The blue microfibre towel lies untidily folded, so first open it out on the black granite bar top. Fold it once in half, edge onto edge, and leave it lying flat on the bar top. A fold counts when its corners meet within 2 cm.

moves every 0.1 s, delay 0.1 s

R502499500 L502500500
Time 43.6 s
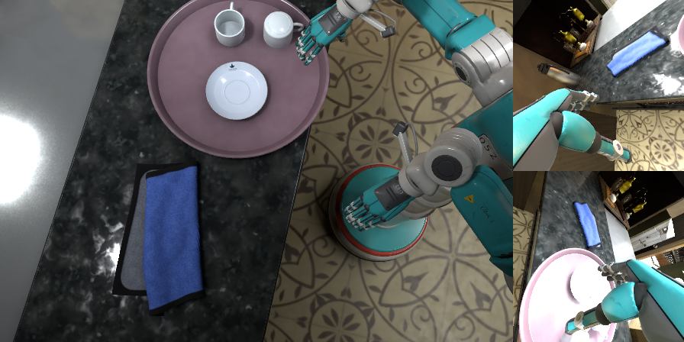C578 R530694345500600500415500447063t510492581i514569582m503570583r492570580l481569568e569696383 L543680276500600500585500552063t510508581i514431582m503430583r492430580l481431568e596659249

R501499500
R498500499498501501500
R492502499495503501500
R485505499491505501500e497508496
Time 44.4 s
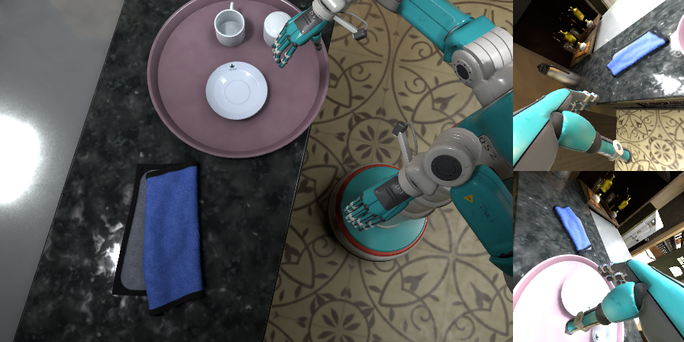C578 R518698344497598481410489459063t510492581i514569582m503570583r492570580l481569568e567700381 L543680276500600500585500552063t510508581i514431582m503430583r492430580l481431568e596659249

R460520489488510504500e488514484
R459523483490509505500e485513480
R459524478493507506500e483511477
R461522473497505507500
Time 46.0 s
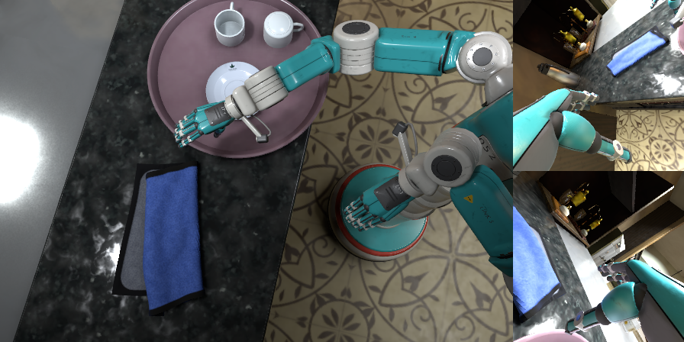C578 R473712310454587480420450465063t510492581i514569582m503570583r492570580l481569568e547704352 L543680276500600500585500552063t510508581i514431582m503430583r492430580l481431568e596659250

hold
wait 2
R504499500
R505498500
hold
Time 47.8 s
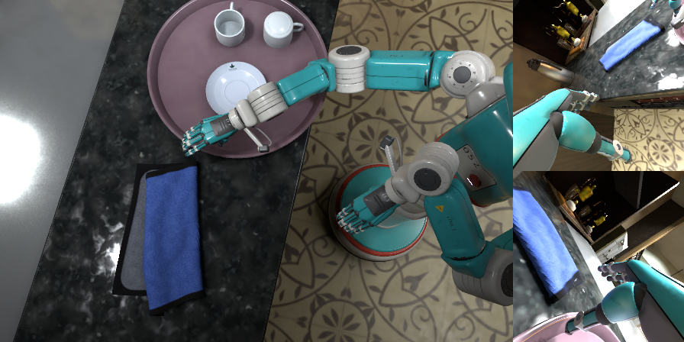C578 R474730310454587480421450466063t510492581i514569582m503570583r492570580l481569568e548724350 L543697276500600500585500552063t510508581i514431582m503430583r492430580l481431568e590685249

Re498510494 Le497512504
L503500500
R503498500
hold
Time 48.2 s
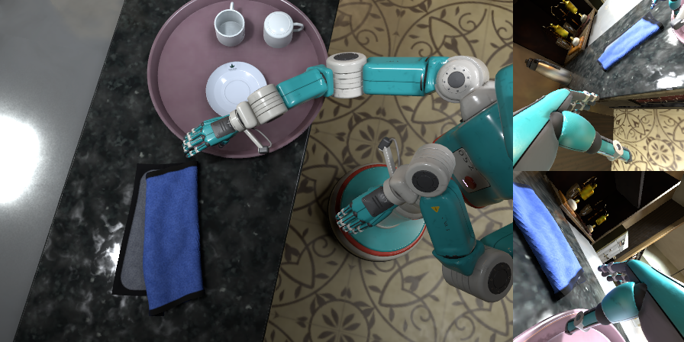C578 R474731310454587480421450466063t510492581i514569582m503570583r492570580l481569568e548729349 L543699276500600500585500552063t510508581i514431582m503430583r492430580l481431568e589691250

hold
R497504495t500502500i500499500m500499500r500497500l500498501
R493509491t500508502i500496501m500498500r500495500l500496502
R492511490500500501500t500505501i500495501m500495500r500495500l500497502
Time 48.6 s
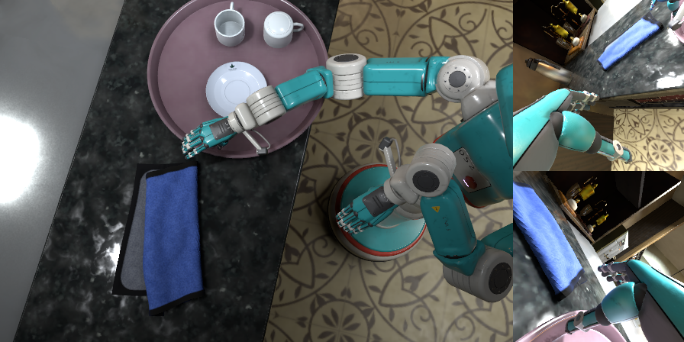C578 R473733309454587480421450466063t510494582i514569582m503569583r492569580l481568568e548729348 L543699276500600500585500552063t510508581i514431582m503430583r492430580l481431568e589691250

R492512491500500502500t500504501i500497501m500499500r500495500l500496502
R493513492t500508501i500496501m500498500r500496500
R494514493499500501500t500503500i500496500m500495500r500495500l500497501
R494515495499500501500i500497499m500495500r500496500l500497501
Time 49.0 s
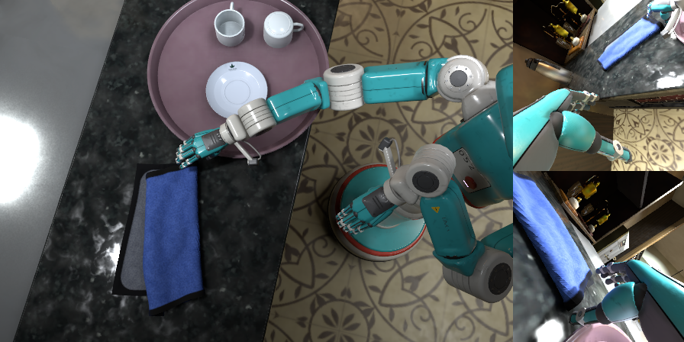C578 R468738305453586480421448466054t510501583i514564584m503567583r492563580l481563570e547728342 L543699276500600500585500552063t510508581i514431582m503430583r492430580l481431568e589691250

R496515496t500499499i500493499m500495500r500495500l500496501
R499509498500500501500t500500499i500498499m500495500r500496500l500496501
R502504499t500507499i500495500m500495500r500495500l500494501
R503502500t500503500i500495500m500495500r500496500
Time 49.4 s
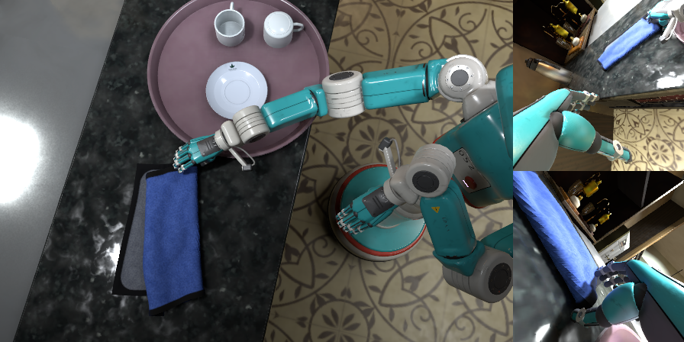C578 R466743304452585479422447466046t510502582i514558583m503560583r492557580l481559572e546728338 L543699276500600500585500552063t510508581i514431582m503430583r492430580l481431568e589691250

R503502500t500505500i500494500m500495500r500495500l500494500
R503501500t500505500i500495500m500495500r500496500
Ri500495500m500495500r500495500l500495500
R503501499t500504500i500495500m500495500r500495500
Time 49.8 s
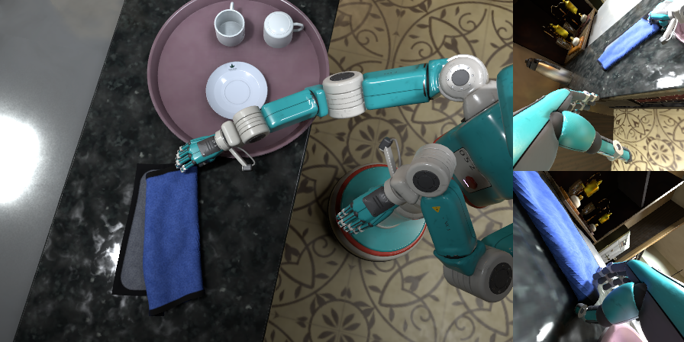C578 R466744304452585479422448466033t510509582i514552583m503554583r492552580l481552572e546728337 L543699276500600500585500552063t510508581i514431582m503430583r492430580l481431568e589691250

R503501499t500504500i500495500m500495500r500495500l500495500
R504501500t500504500i500495500m500495500r500495500
R504501500t500504500i500495500m500495500r500495500l501495500
R503501500t500504500i500495500m500495500r500495500l501496500
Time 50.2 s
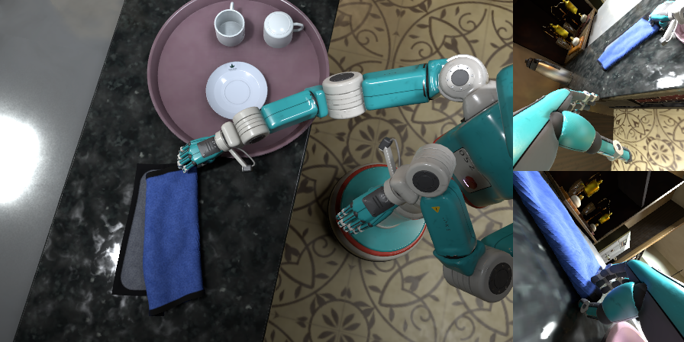C578 R466745303452585479422447466022t510514582i514546583m503548583r492546580l481547572e546728337 L543699276500600500585500552063t510508581i514431582m503430583r492430580l481431568e589691250

R503501500t500504500i500495500m500495500r500495500l500495500
R504501500t500503500i500495500m500495500r500496500l500496500
R504501500t500503500m500495500l500497500
Rt500503501
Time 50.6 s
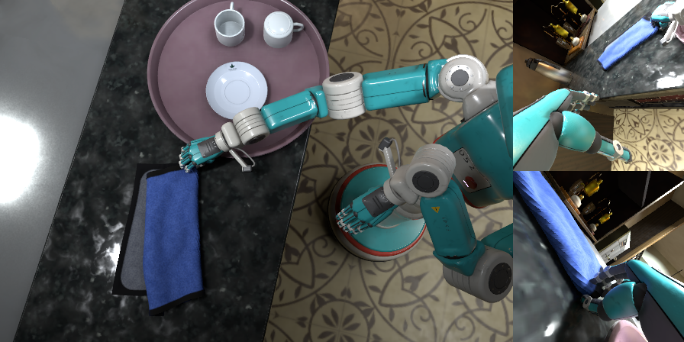C578 R466746303452585479422447466012t510519582i514541583m503543583r492540580l482542572e546728337 L543699276500600500585500552063t510508581i514431582m503430583r492430580l481431568e589691250

hold
Rt500501500i500497499r500495500l500495500
Rt500507497i500492498m500495498r500493500l500493500
Rt501513495i500489497m500493497r500493500l500493500
Rt501514494i499489496m500492497
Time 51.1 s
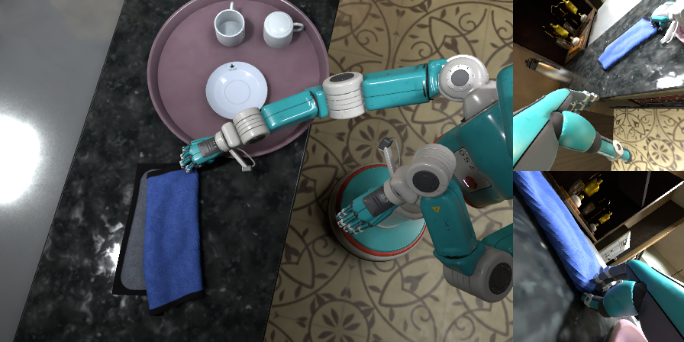C578 R466746303452585479422447466009t511521582i514540583m503541584r492536581l482537572e546728337 L543699276500600500585500552063t510508581i514431582m503430583r492430580l481431568e589691250

Rt501513495
hold
hold
hold
R506483505499500502500 L503501495506500505500t500499500i500501500m500501500r500501500
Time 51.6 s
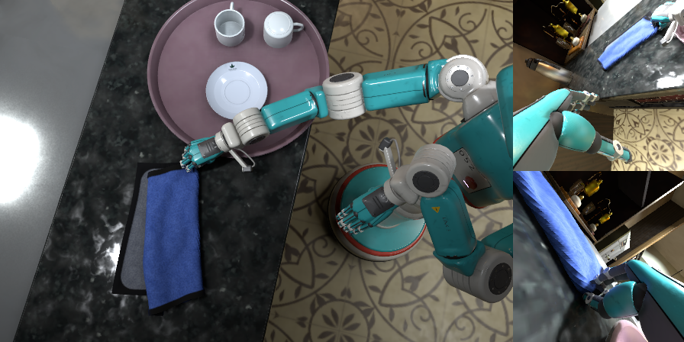C578 R466746303452585479422447466006t510523581i513539583m502540583r492532581l482533572e546728337 L543699276500600500585500552063t510508581i514431582m503430583r492430580l481431568e589691250

R508466508498499503500 L504503490512501510500r500502500l500501501e511510475
R512457507498499504500 L505504487515501512500t500492502i500505501m500503500e516509470
R516457504498500505500 L505505487515501512500t500499500i500501500m500502500e517513471
R518459502498500505500 L504504488515501512500r500501500e515516476
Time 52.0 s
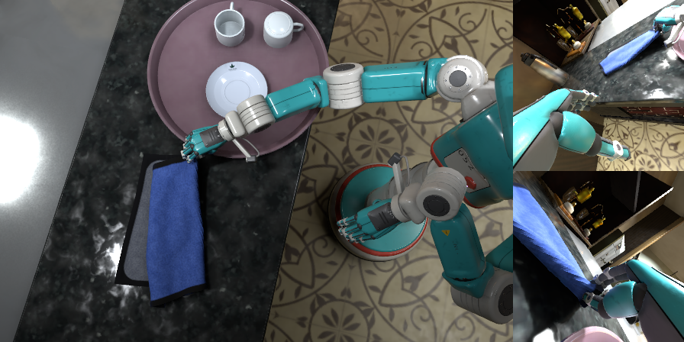C578 R468733306448582477425443467006t510523581i513538583m502539583r492532580l482533572e546728343 L544701272487598516586503552061t510504582i514433583m503432583r492432580l481432568e593693242

R519460501498500504500 L504504489515501512500t500502500i500499500m500501500r500501500l500501501
R521461499498500504500 L504505488515501512500
R523461497498500505500 L504505488515501512500t500499500i500501500m500501500r500502500
R524463495498499505500 L504505488515501511500m500501500r500501500
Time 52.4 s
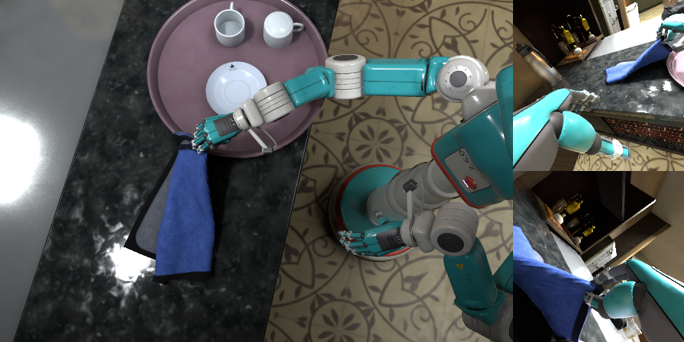C578 R476716306443578474429438468006t510523581i513538583m502539583r492532580l482533572e547727347 L544703268471588538586506551062t510505582i514433583m503433583r492433580l481433569e599701232

R524463494498499504500 L504505488515501511500t500499500i500501500r500502500l500501501
R525464494498499504500 L504505488515501512500t500493501i500504501m500503500
R525464493498500504500 L503506489515501512500t500498500i500501500m500501500r500502500l500502501
R525464493498500504500 L503506489515501512500t500493501i500504501m500502500r500501500
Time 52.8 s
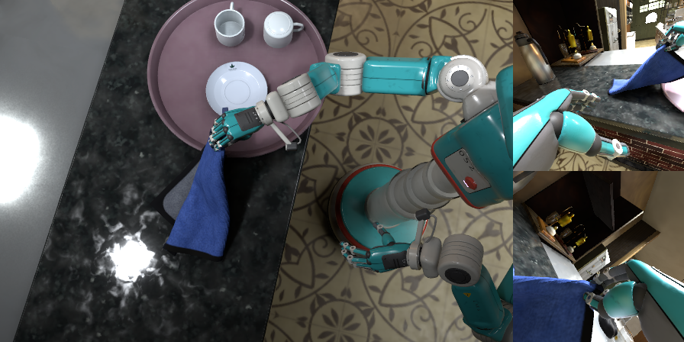C578 R485701303439574472433432469005t510523581i513539583m502539583r492532580l482533572e546724348 L545705264458572556585509552056t510501582i514436583m503435583r492435580l481435569e607712226

R525464492498499504500 L503505489514501512500t500501500i500499500r500501500
R525464492498499505500 L503505489514501512500i500501500r500501500
R525464492498500505500 L503506489515501512500i500500499r500502500l500501500
R524465492498500504500t501512496 L503506489515501511500t500495500i500502500m500502500
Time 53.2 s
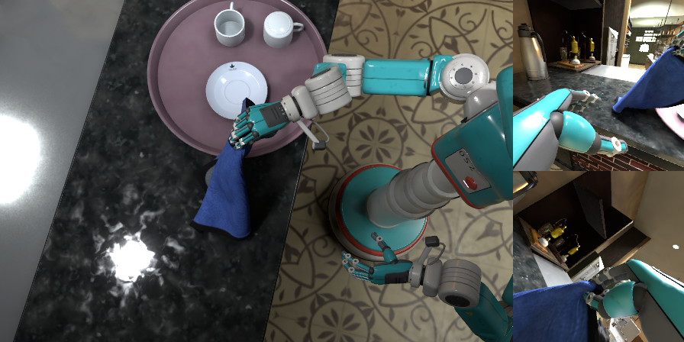C578 R495686300434569469438428471005t510523581i513539583m502539583r492532580l482533572e544719344 L545707259449550570584513553054t510501583i514437583m503436583r492436580l481436570e616722224

R525465491498499504500 L503506489515501511500t500499500i500501500r500502500
R525465490498499505500 L503506490515501512500t500496500i500502500m500502500
R525466489498500505500 L503506490515501512500t500502499i500499500m500501500l500499500
R526467489498500504500r500499500 L503505490515501512500t500496500i500502500m500502500r500501500
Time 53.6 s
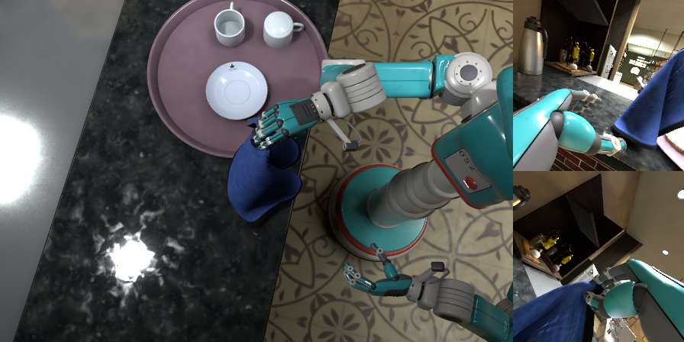C578 R505671296430564467442423473005t510524581i513539583m502540583r492532580l482533572e542710339 L545709255444524579583515554049t510498583i514439583m503438583r492438580l482439571e623731225

R526467489498499504500 L503505490515501512500t500502500i500499500m500501500r500502500
R526467488497499504500 L502506491515501512500t500495500i500504500m500502500e509507503
R526468487497500504500 L502506492514501512500t500501500i500502500l500501500e507505502
R527469486498500505500 L502505491514501512500t500496500r500501500e501513509
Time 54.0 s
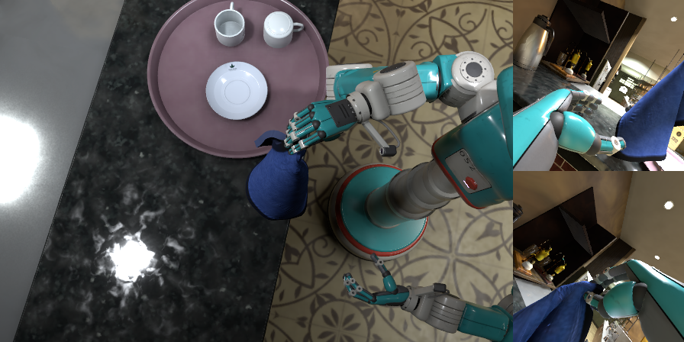C578 R515657290427559465447419475005t510524581i513539583m502540583r492531581l482533572e543700331 L546711250444497582581517556046t510496583i514440583m503440583r492440580l482438571e629736227

R527469486498499505500 L501505491515500511500t500502500i500499500r500501500l500502501
R527469486498499504500 L501505492515500511500t500496500i500502500m500502500r500501500
R527470486498500504500 L502505492515501512500t500501500r500502500
R527471485498500504500 L502505492515501512500t500497500i500502500
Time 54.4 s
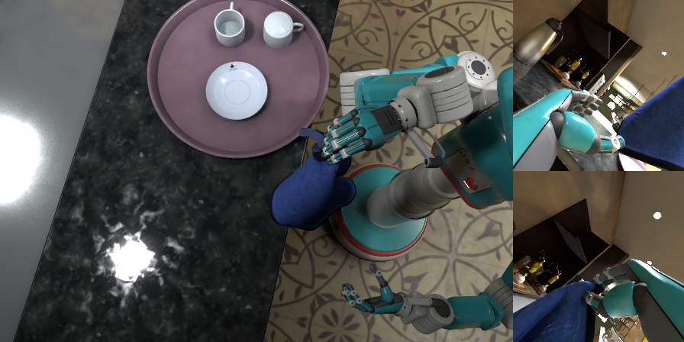C578 R526644284424553463452415477005t510524581i513539583m502540583r492531581l482533572e547688323 L546713246446470579578517560044t510495583i514441583m503441583r492441580l482440572e628746235

R527471484498499505500e518474490 L502505492515501512500t500501500i500501500m500501500r500502500l500501500
R528471483498499505500e519473495 L502505491514501512500t500497500i500501500m500501500
R526474485498500504500e521474494 L502505492513501512500t500502500i500499500l500501500
R517483491498500503500 L501503496509501507500t500496500i500502500m500502500
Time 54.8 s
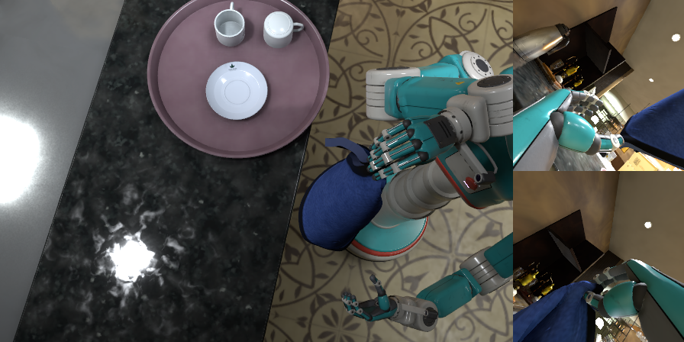C578 R537632276421547461458412479005t510524581i513539583m502540584r492531581l482533572e555676319 L547714241455445570576517562041t510494583i514443583m503443583r492443580l482441572e621755250

Ri500489496 Lt500491499i500505500m500503500
Lt501486498i500508499m500504499
Lt500504500i500499500m500499500
hold
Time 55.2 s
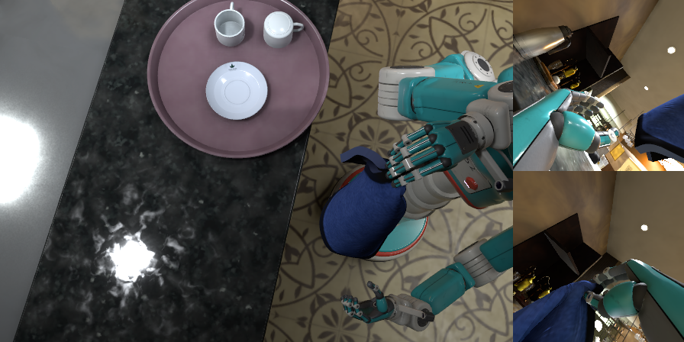C578 R540629274420545461459411480005t510524581i513539583m502540584r492531581l482533572e558672317 L547715240458439567576517563027t511484582i514448583m503446582r492443580l482442572e619756254

hold
R501500502 L502499502
R500500503 L503498502
L502498502
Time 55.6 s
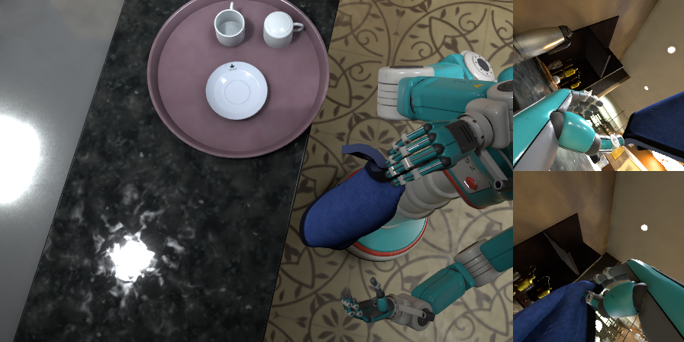C578 R539629275420545461459411480005t510524581i513539583m502540584r492531581l482533572e558673318 L547715241458439567576517563041t510495583i514444583m503443583r492443580l482442572e619756254

hold
hold
R501499501
hold
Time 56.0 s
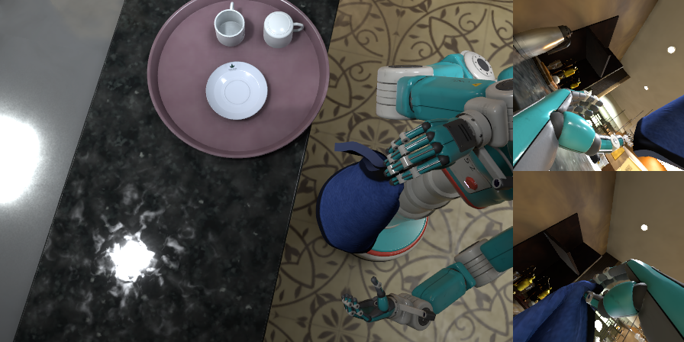C578 R539629275420545461459411480005t510524581i513539583m502540584r492531581l482533572e558673318 L547715241458439567576517563042t510495583i514444583m503443583r492443580l482442572e619756254

hold
hold
hold
hold
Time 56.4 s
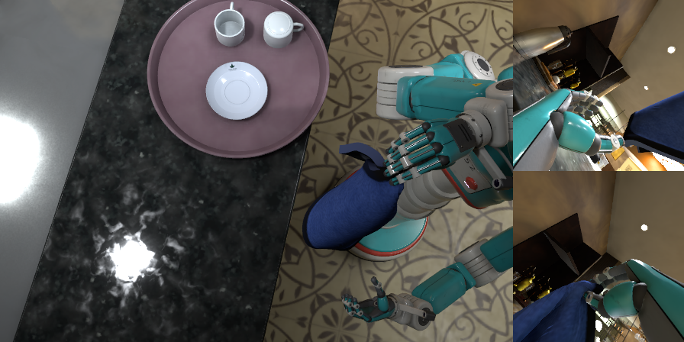C578 R539629275420545461459411480005t510524581i513539583m502540584r492531581l482533572e558673318 L547715241458439567576517563042t510495583i514444583m503443583r492443580l482442572e619756254

hold
hold
hold
hold
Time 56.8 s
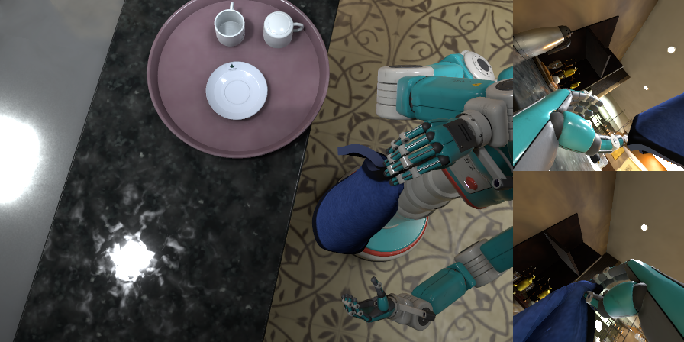C578 R539629275420545461459411480005t510524581i513539583m502540584r492531581l482533572e558673318 L547715241458439567576517563042t510495583i514444583m503443583r492443580l482442572e619756254

hold
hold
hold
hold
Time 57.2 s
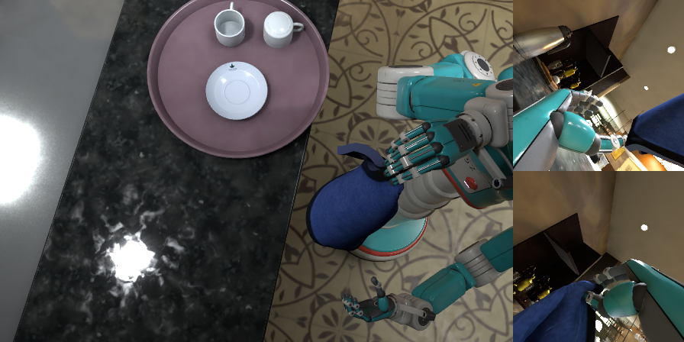C578 R539629275420545461459411480005t510524581i513539583m502540584r492531581l482533572e558673318 L547715241458439567576517563042t510495583i514444583m503443583r492443580l482442572e619756254

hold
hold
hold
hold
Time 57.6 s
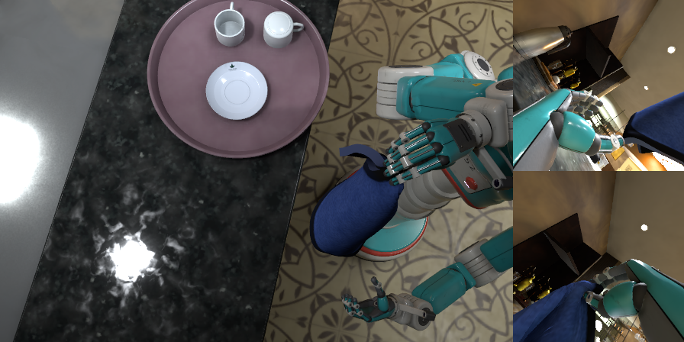C578 R539629275420545461459411480005t510524581i513539583m502540584r492531581l482533572e558673318 L547715241458439567576517563042t510495583i514444583m503443583r492443580l482442572e619756254

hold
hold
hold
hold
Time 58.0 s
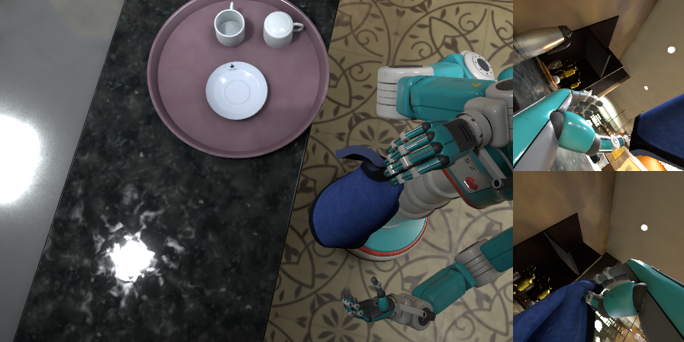C578 R539629275420545461459411480005t510524581i513539583m502540584r492531581l482533572e558673318 L547715241458439567576517563042t510495583i514444583m503443583r492443580l482442572e619756254

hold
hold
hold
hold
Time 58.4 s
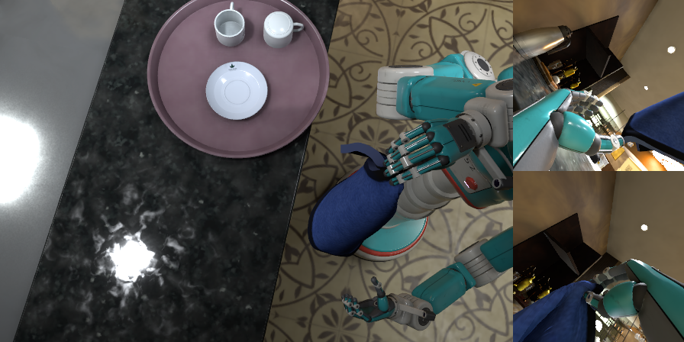C578 R539629275420545461459411480005t510524581i513539583m502540584r492531581l482533572e558673318 L547715241458439567576517563042t510495583i514444583m503443583r492443580l482442572e619756254

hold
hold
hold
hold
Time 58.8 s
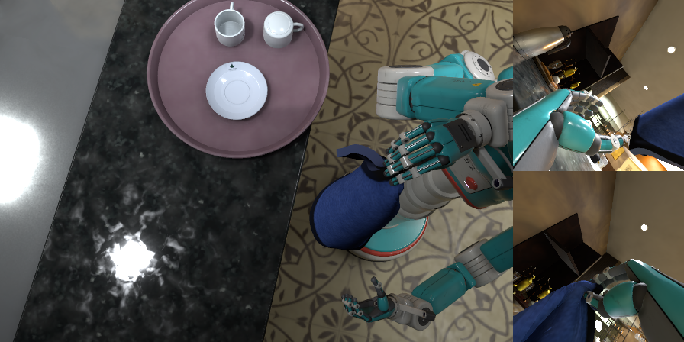C578 R539629275420545461459411480005t510524581i513539583m502540584r492531581l482533572e558673318 L547715241458439567576517563042t510495583i514444583m503443583r492443580l482442572e619756254

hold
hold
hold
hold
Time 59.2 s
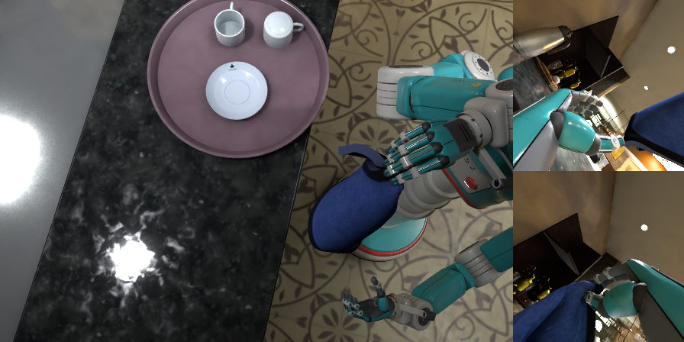C578 R539629275420545461459411480005t510524581i513539583m502540584r492531581l482533572e558673318 L547715241458439567576517563042t510495583i514444583m503443583r492443580l482442572e619756254

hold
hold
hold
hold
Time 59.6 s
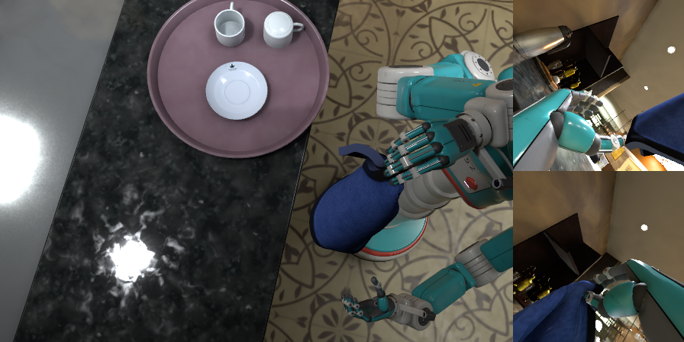C578 R539629275420545461459411480005t510524581i513539583m502540584r492531581l482533572e558673318 L547715241458439567576517563042t510495583i514444583m503443583r492443580l482442572e619756254

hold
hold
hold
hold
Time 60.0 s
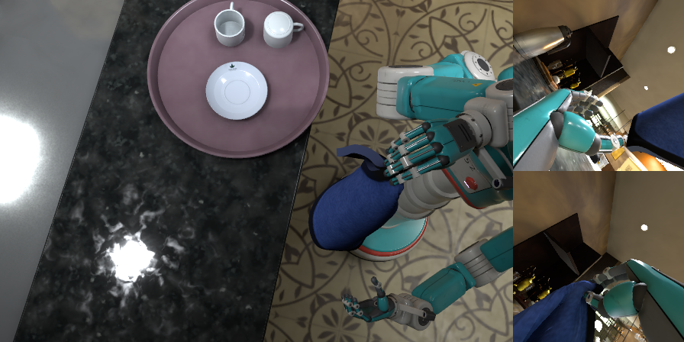C578 R539629275420545461459411480005t510524581i513539583m502540584r492531581l482533572e558673318 L547715241458439567576517563042t510495583i514444583m503443583r492443580l482442572e619756254

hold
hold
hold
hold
